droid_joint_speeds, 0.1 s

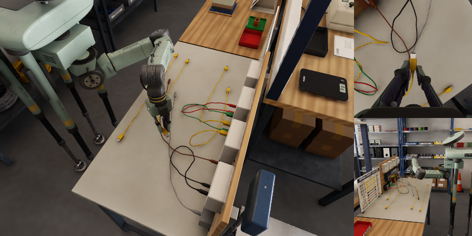R joints -52 99 67 121 -104 -94 -33, 635 -97 937, 15 -13 -98, -64 -77 0, 16. Torso joints 590. Base. Camera 882 -548 1664, -23 56 -79, 92 38 0

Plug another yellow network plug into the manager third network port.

[0.27, 0.25, 0.13, -0.72, 0.04, -0.02, -0.23, 1.00, -0.009, 0.000, 0.000, 0.00]
